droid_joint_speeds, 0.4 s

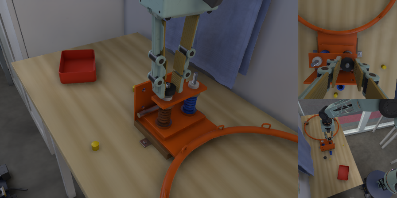R joints -45 52 76 0 52 -128, 690 670 164, 0 0 -100, -12 -99 0, 34. Torso joints 160. Camera 1007 358 465, -61 50 -62, 60 80 5

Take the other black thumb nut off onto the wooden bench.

[0.00, 0.00, -0.01, 0.00, 0.01, -1.45, 0.85, 0.000]
